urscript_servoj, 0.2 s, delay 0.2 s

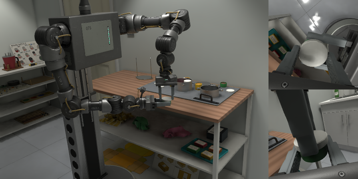R joints -1 -5 -46 91 9 -4 -5, 476 135 922, 80 60 -1, 60 -80 0, 44. L joints 95 17 -115 107 -65 -2 -55, 471 131 947, 0 -1 -100, -80 -60 1, 53. Torso joints 827. Base. Camera 1183 -969 1438, -61 72 -32, 77 63 -7
servoj([-0.0149, -0.0872, -0.7993, 1.5819, 0.1560, -0.0651, -0.0793]) # right
rq_move(152) # right
servoj([1.6529, 0.2977, -2.0136, 1.8627, -1.1383, -0.0407, -0.9545]) # left
rq_move(133) # left
set_torso([0.827])
set_base([0.000, 0.000, 0.0000])

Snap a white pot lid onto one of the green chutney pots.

servoj([-0.0142, -0.0891, -0.8015, 1.6001, 0.1546, -0.0664, -0.0808]) # right
rq_move(165) # right
servoj([1.6667, 0.2967, -2.0085, 1.8710, -1.1537, -0.0272, -0.9446]) # left
rq_move(107) # left
set_base([0.000, 0.000, -0.0005])
